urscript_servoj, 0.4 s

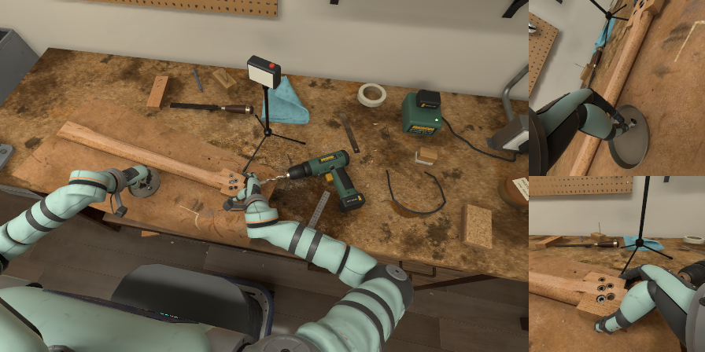R joints 36 45 -66 118 16 -61 139, 423 -39 25, 17 69 -71, 97 -23 1, 67, tips 11 -1 104, 18 79 106, 3 78 106. L joints 9 48 -25 132 50 -91 48, 381 236 32, 9 19 -98, -91 42 0, 0, tips 13 -32 104, 14 -46 105, 5 -37 61. Torso joints 334. Base. Camera 119 -211 750, 44 12 -89, 20 -98 -4
servoj([0.6362, 0.7877, -1.1588, 2.0664, 0.2832, -1.0688, 2.4265]) # right
rq_move(44) # right
set_thumb([0.011, -0.001, 0.104]) # right
set_index([0.018, 0.079, 0.106]) # right
set_middle([0.003, 0.078, 0.106]) # right
servoj([0.1575, 0.8428, -0.4373, 2.2965, 0.8790, -1.5848, 0.8308]) # left
rq_move(255) # left
set_thumb([0.013, -0.032, 0.104]) # left
set_index([0.014, -0.046, 0.105]) # left
set_middle([0.005, -0.037, 0.061]) # left
set_torso([0.334])
set_base([0.000, 0.000, 0.0000])

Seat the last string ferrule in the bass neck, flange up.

servoj([0.6364, 0.7896, -1.1588, 2.0691, 0.2819, -1.0684, 2.4251]) # right
rq_move(91) # right
set_thumb([0.013, 0.025, 0.104]) # right
set_index([0.017, 0.060, 0.106]) # right
set_middle([0.004, 0.070, 0.105]) # right
servoj([0.1691, 0.8514, -0.4268, 2.3133, 0.9098, -1.6137, 0.8473]) # left
set_thumb([0.013, -0.035, 0.105]) # left
set_index([0.014, -0.042, 0.106]) # left
set_middle([0.005, -0.037, 0.062]) # left
set_base([0.000, 0.000, -0.0001])
